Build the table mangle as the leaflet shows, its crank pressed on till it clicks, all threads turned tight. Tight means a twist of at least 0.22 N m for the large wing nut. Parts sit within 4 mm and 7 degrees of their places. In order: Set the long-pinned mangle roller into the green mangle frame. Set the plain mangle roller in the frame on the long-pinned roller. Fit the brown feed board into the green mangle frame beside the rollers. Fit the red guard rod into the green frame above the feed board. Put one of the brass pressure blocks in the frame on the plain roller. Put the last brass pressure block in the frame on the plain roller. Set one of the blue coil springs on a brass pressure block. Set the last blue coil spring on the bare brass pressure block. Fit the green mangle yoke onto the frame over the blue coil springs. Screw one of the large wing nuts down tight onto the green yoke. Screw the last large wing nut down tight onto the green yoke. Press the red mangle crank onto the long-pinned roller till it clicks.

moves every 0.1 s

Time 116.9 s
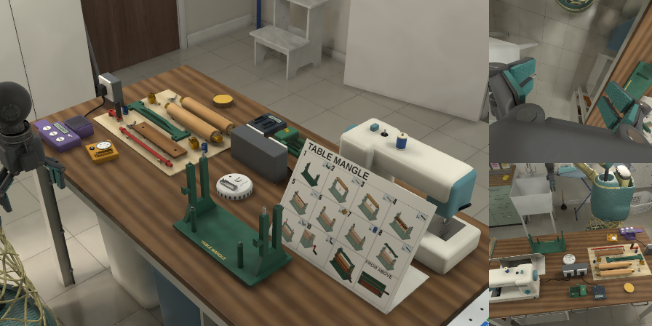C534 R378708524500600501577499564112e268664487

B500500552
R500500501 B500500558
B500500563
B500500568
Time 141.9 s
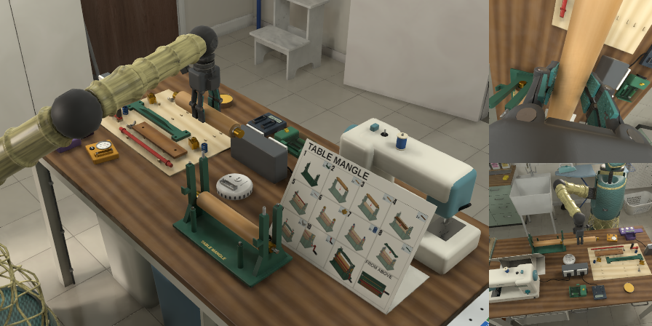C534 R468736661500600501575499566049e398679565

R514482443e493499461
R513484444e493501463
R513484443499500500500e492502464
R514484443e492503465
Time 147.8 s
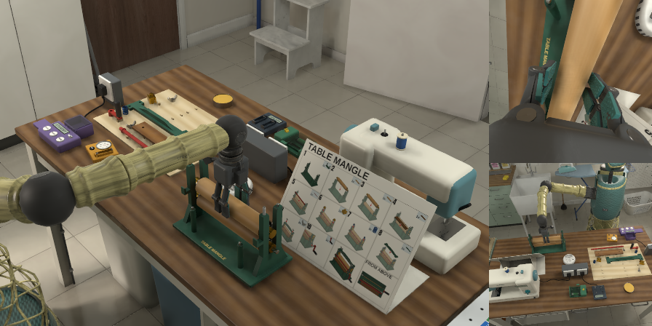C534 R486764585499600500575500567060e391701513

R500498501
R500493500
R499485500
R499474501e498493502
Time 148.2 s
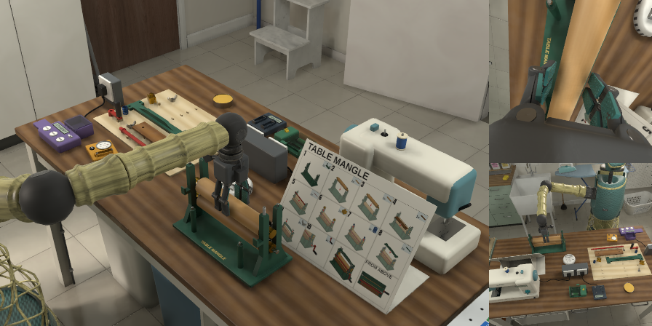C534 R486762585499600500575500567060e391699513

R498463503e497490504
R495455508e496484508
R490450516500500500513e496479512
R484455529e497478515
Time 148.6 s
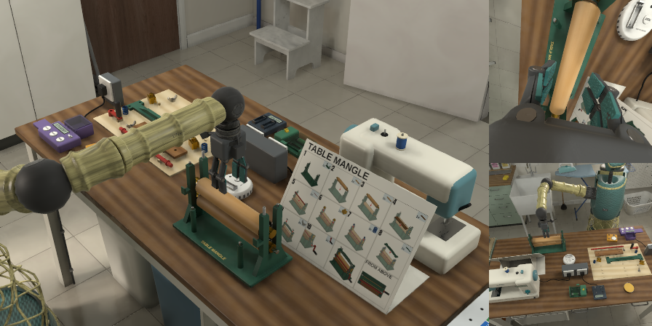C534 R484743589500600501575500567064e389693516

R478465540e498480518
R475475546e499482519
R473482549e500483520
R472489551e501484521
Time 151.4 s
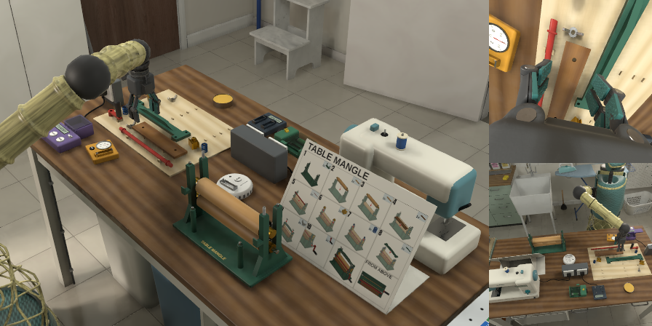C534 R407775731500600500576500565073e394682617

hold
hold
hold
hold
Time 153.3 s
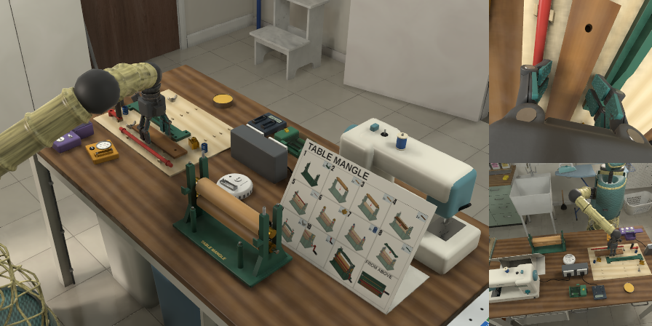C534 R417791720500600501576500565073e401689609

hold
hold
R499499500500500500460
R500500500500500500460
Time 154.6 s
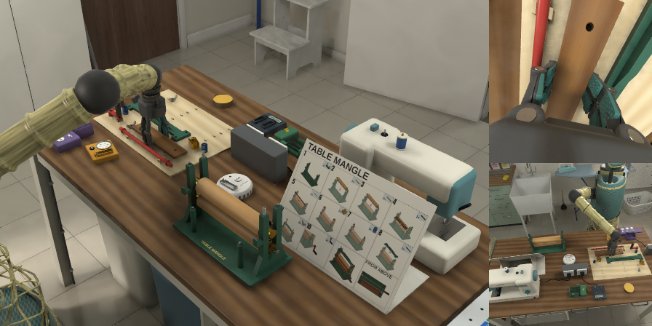C534 R417792720500600501576500565056e401689609

R500492500
R500484500
R499474500e496491496
R500466498e495488492
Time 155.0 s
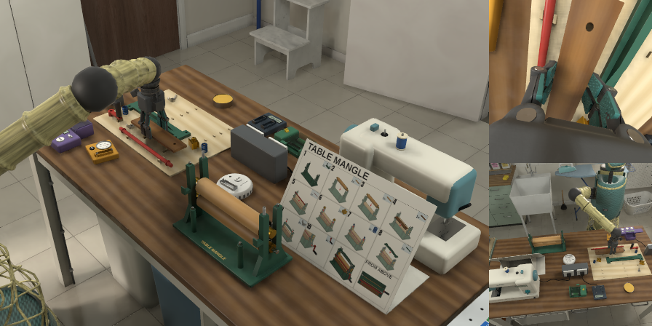C534 R417784720500600501576500565056e400686608

R507457490500499499500e494483483
R513452480501498498500e494480472
R520454469503497497500e496482460
R525462460503495496500e498487451
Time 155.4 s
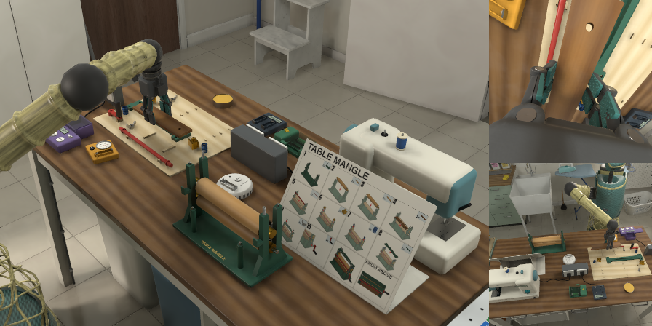C534 R424764709504600504573495568056e397678596

R528467455503494496500e499491448
R529468455504495496500e498493447
R529468455504495496500e497496448
R529469455504495496500e496499450
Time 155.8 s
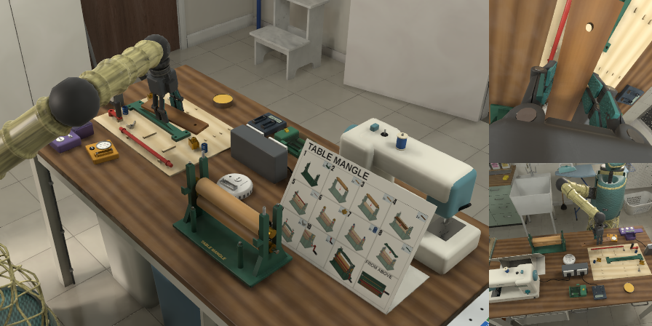C534 R437750689509599511566486573056e396675572

R529469455504495497500e495502451
R529468455504494496500e494504453
R529469455504494496500e493505455
R528469456504495497500e493506458
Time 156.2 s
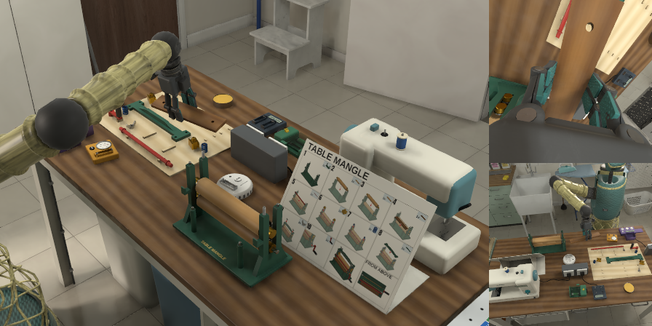C534 R450736668513597519559477578056e394677550

R526471460504496497500e494507464
R523475465503496497500e494507470
R516483475502497498500e496506480
R509490486501498499500
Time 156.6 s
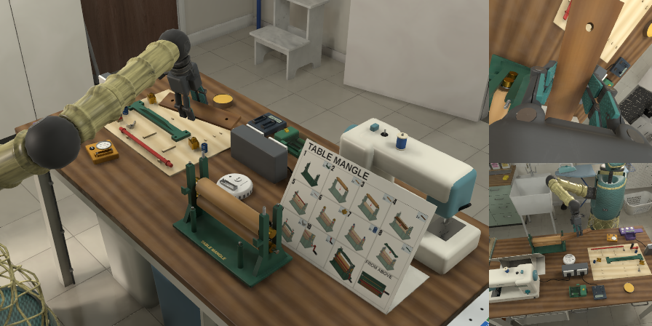C534 R459727654515596525554471579056e392680536

R504495495
R501497499500500499500
hold
hold
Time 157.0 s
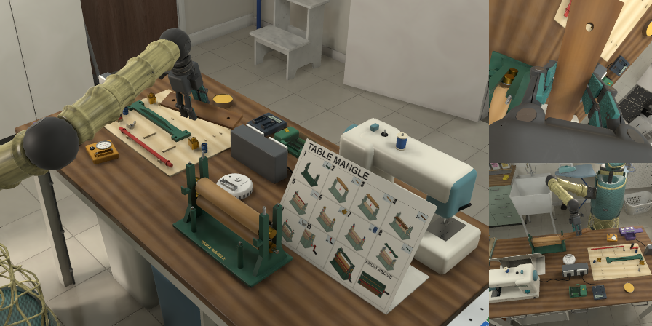C534 R459726653516596525553471580056e391681535

B500500499
B501500490
B503500473
R500499498 B505500456
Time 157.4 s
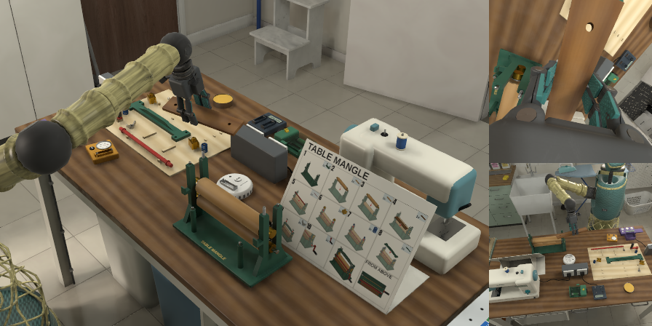C534 R461726642517596523557471577056e388680530

R500500497 B506500446
B506500442
R499499500 B505500446
B504500457
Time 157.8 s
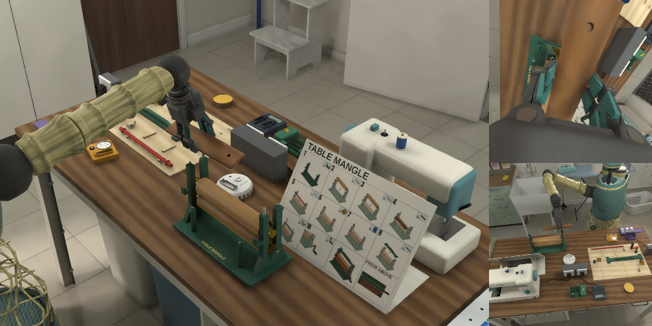C534 R464726607521595521569470566056e373681509

R499499502 B503500474
hold
R500500504
hold
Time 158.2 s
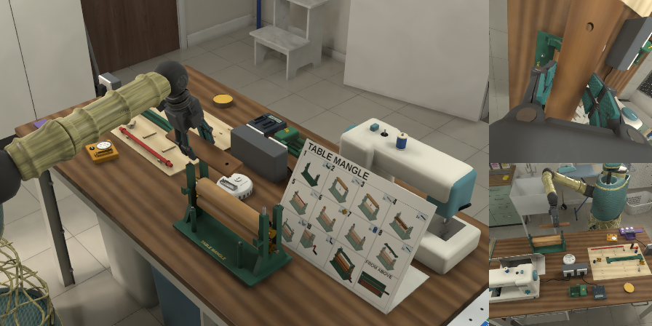C534 R464726602521596520571471564056e368681504

hold
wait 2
R500499501
hold
hold
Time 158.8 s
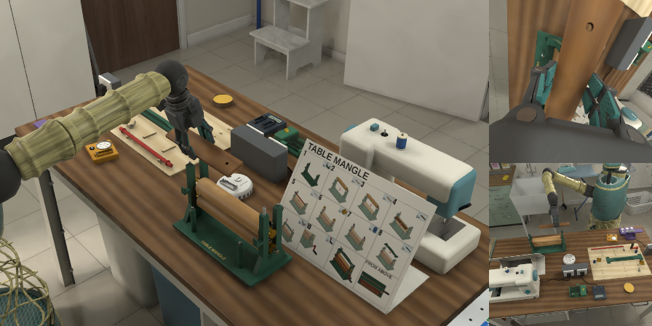C534 R464726602521596520571471564056e368680505

R500499494
R501498486
R502497472
R503498460e489511477
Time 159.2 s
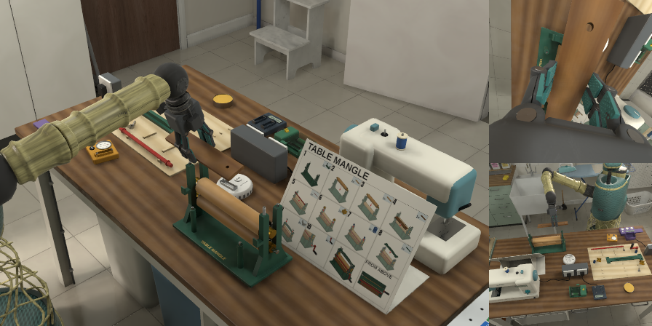C534 R464726598522596520571471564056e366681501

R504503453e488516472
R505512453e488517473
R504525465e492517478
R502536479e496518483
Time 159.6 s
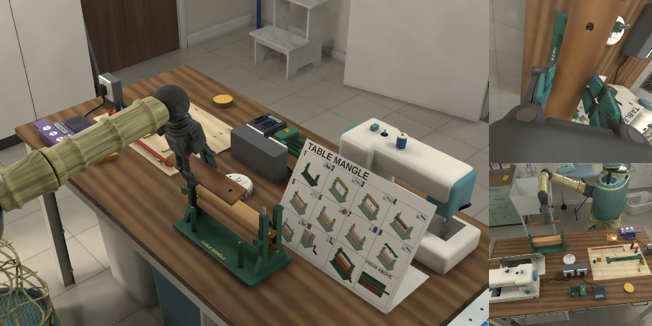C534 R466732576522595521571470564056e361689489

R501543491e500517488
R500545498e502516491
R499543500e503514493
R499540501e504513495
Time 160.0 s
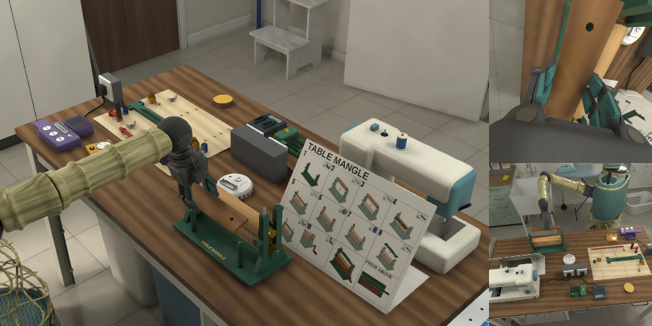C534 R467752574521596520571471564056e362696485

R500529501e503511496
R500518500e502507498
R499507500
hold
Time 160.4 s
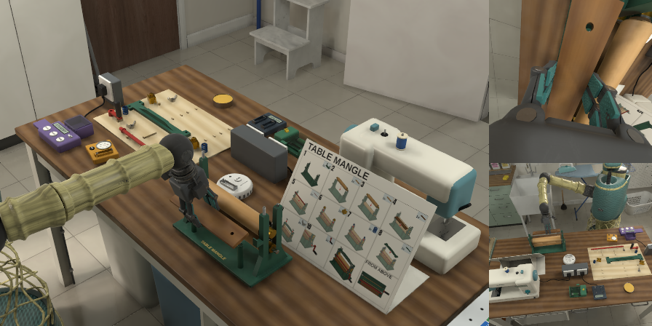C534 R467761574521596520571471564056e363699484

hold
hold
R503503503
R506508506
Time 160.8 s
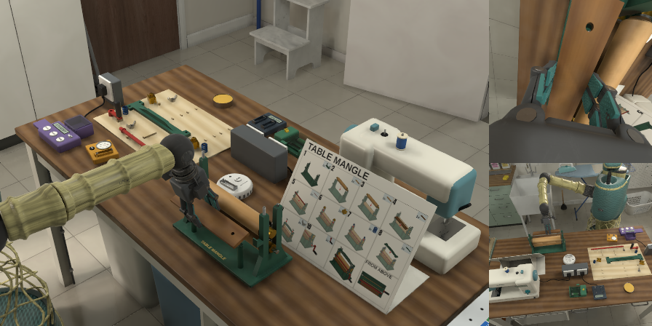C534 R467762574521596520571471564056e364699485

R508513508
R508515507
R506513506
R504511505
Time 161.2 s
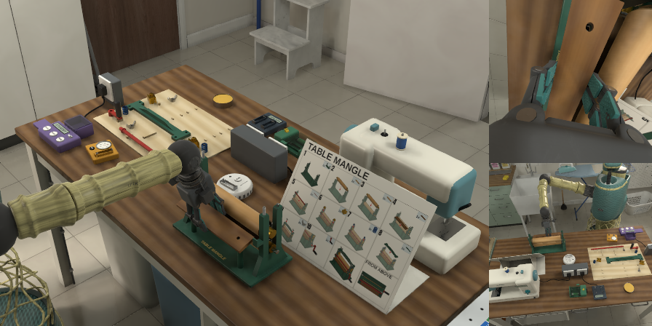C534 R471768577521596520571471564056e367700488

R502508503
R501506502
hold
hold
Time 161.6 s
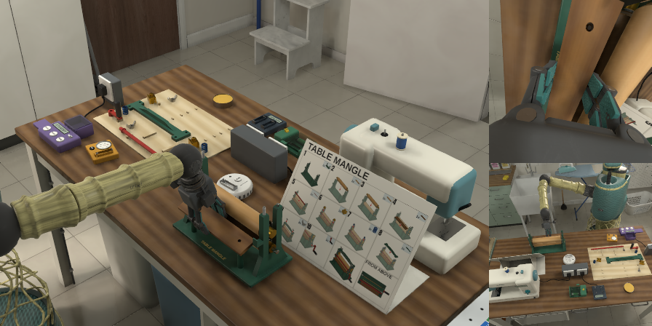C534 R471771578522596520571471564056e369701488

hold
hold
R500500501500500500510
R500500501500500500505
hold
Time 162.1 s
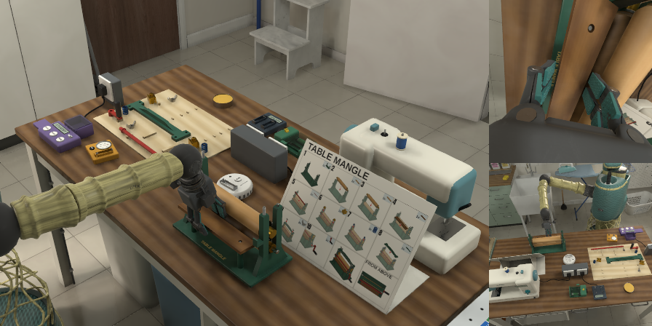C534 R471771578521596520571471564061e368701488

hold
hold
hold
R497494498e497502496
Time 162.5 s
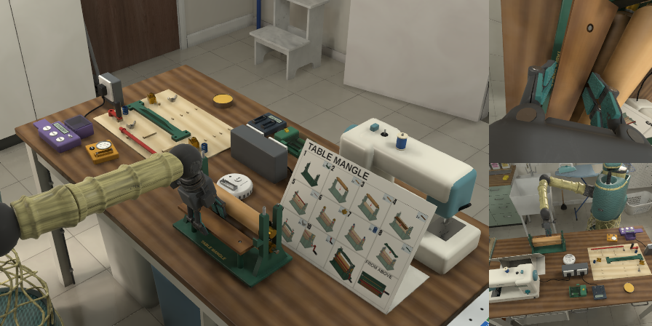C534 R471771578521596520571471564060e368701488

R494488496e493500493
R492481494e491497493
R493475494e491494494
R495466497e492490498
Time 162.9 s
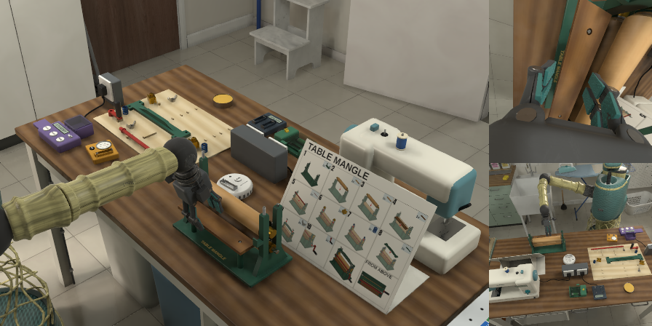C534 R468763575522596520571470564061e365700485

R496457502500500500469e494485504
R494451512e497480510
R489449523499500501500e500476516
R483457535498500502500e503474522
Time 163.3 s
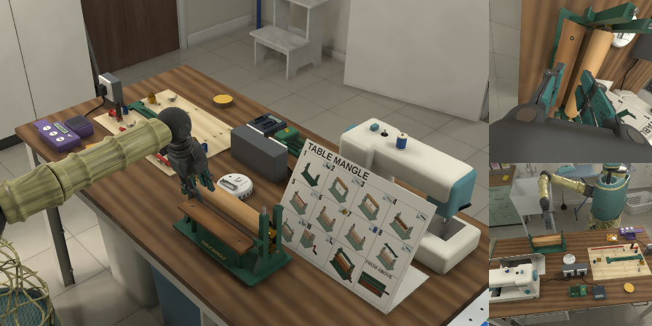C534 R465742580521596520571471564029e363691489

R479467545498501502500e505474526
R476474550498501502500e506474529
R475478552497500503500e507475531
R474484554498500503500e508478533
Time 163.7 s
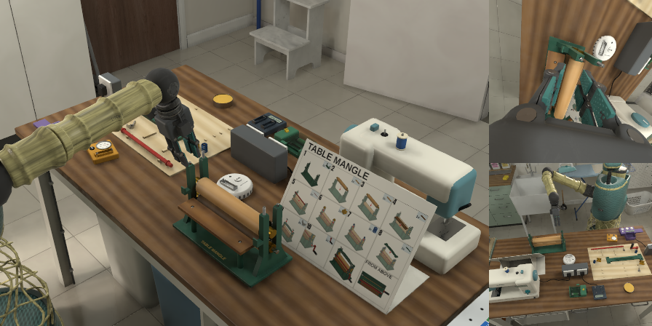C534 R455730601518597516573476564030e366680502

R474492555498500503500e508480533
R474503554498500502500e510484534
R475513553498500502500e511487534
R475519552498500503500e513490535
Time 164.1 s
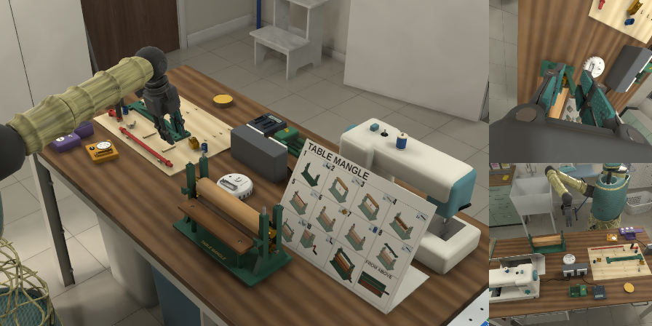C534 R444730625515598513574481565030e370672517

R475522552499500503500e513492537
R475523552499500502500e513493538
R475524551498500502500e513494540
R476524551498500503500e513496542
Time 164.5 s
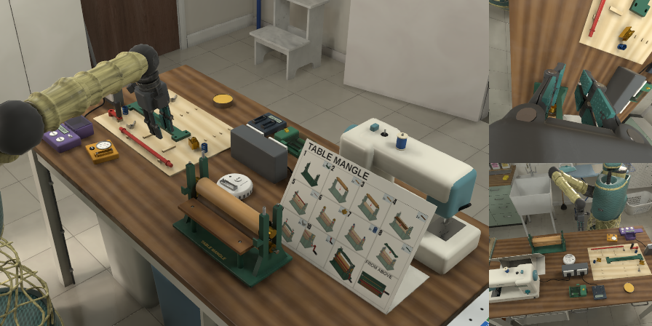C534 R433740648511599509575485565030e376668535

R476525550e512498544
R476525550499500502500e511499545
R475525550499500502500e511501548
R476525551498500502500e510503549
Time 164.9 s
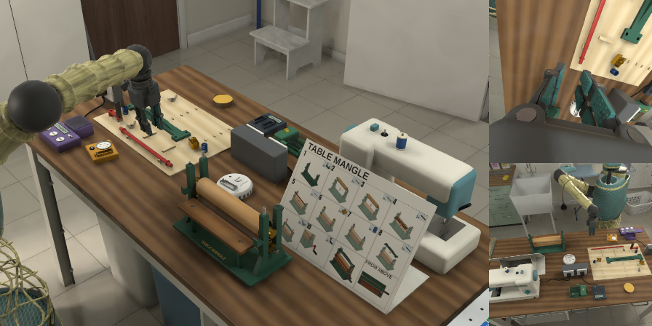C534 R422752671507600507575490565030e381668556

R476525551498500503500e509505550
R475525550499501503500e507506551
R476525550499501502500e505508551
R476525550499500502500e504511552
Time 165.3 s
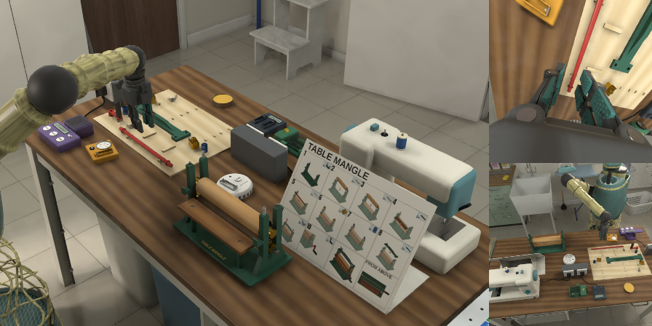C534 R411763693503600503576495565030e384670579

R476525550499500502500e502513552
R478523545499500502500e501513548
R481519539499500501500e500512541
R487513528500500501500
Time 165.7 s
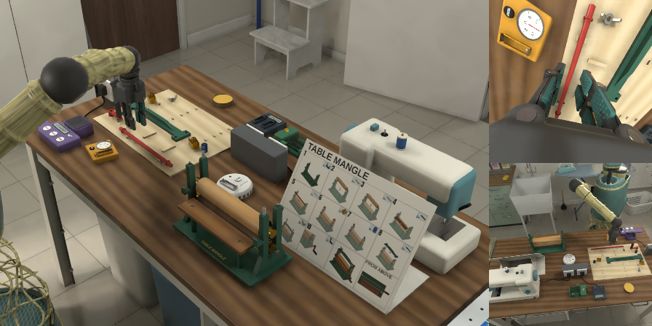C534 R401773714500600500576499565030e384676601

R492508517500500501500
R496503506
hold
hold
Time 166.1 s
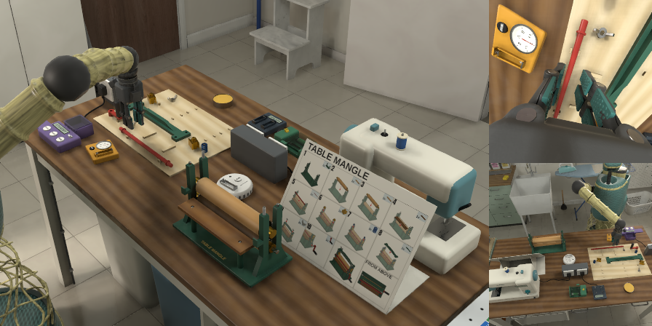C534 R399775718500600500576500565030e384677606

R500500500
hold
R502502498
R506506493
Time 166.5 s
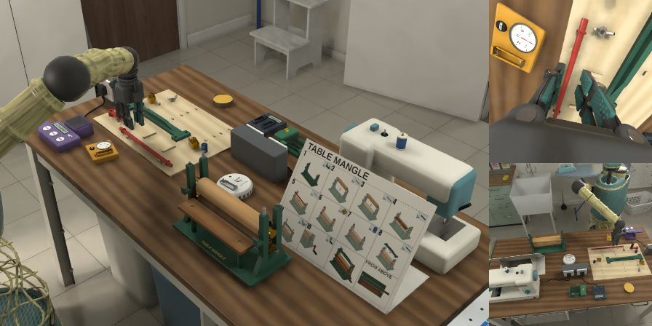C534 R400776717500600500576500565030e384678606

R512512485
R519518477e511509482
R520522476e513512481
R515524482e510511488
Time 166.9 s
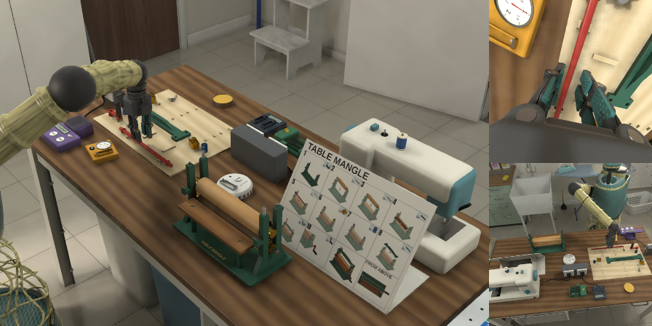C534 R407783709499600500576500565030e388681599

R508522490e507509495
R503519497e505508501
R501513499
hold
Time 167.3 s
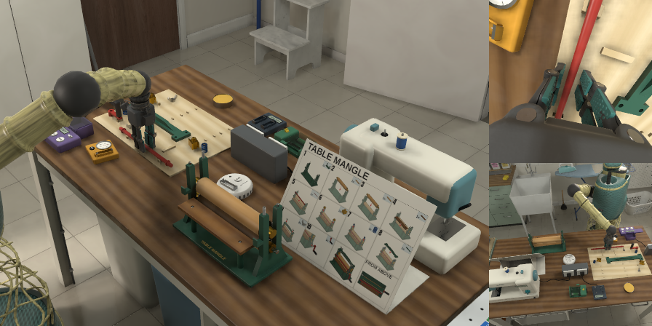C534 R409792706499600500576500565030e391685598

hold
R500499501500500500471
R500500501
hold
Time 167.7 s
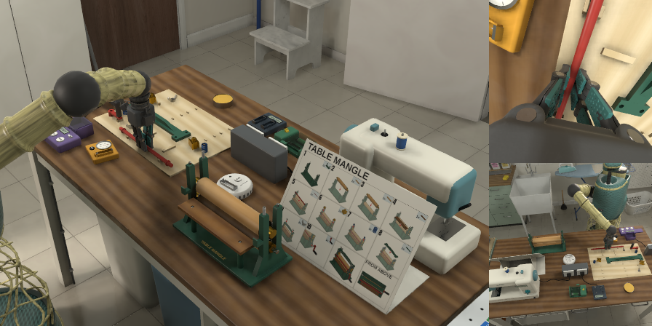C534 R409792707499600500576500565013e391685599

R500500500
hold
hold
R500493500
R500485500
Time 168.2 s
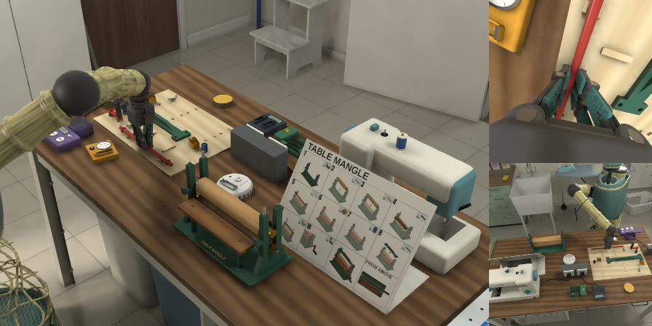C534 R409790707499600500576500565013e390684598

R500476500e495491494
R500468499e494489491
R503458494501500499500e492483485
R506451486501500498500e490478477
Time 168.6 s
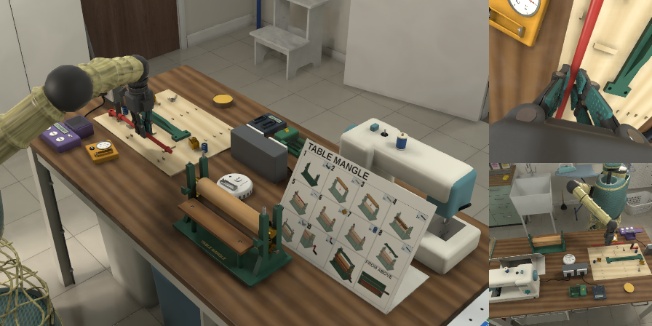C534 R410774705501600501576498565013e387678594

R511450476502500497500e490478467
R516454467503500497500e491480458
R519459461504500496500e491483452
R520462458504500496500e490485451
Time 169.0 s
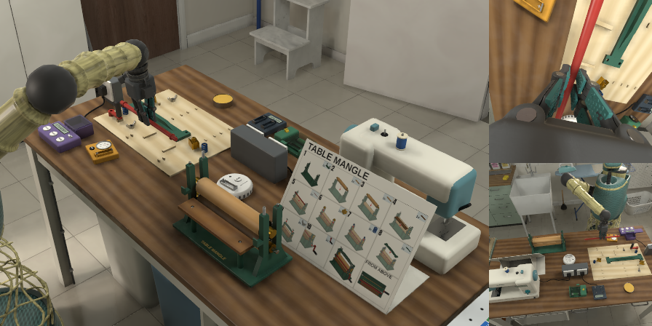C534 R417755689507600507576491565013e383669576

R520463458504499496500e489488451
R521463458504499495500e489490452
R522466456504500494500e488493451
R523469454504500495500e487497451
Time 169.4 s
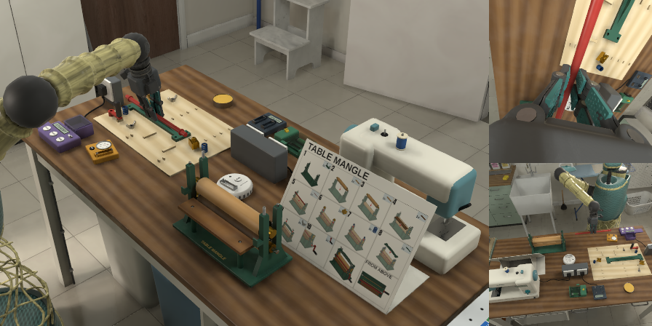C534 R426741672513598513574481564013e378665553

R523472452504500495500e487501451
R524475451504500495500e487503450
R524479450505500494500e487506451
R525482449505500494500e487510451
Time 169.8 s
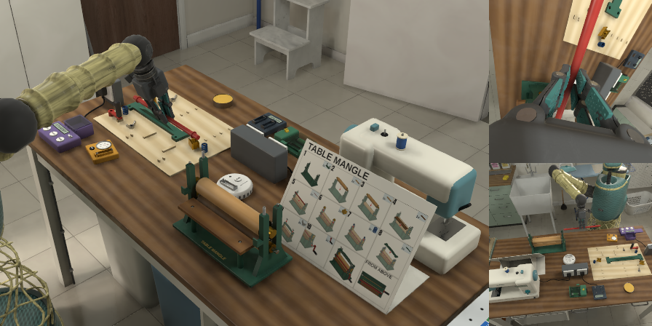C534 R438729648522595521572469563013e372666531

R525486448505500494500e488514452
R526490448505500494500e487516453
R526493448505500494500e487519454
R526495447505500494500e487522456
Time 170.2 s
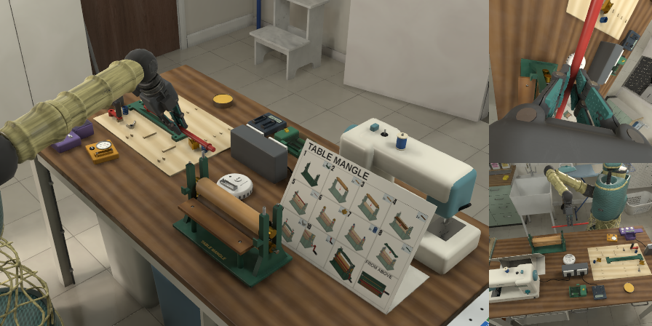C534 R449725624531591529568458560013e367674509

R526497446505500494500e486523457
R526497447505500494500e486525460
R526497447505500493500e486526462
R525497448505500494500e486526465
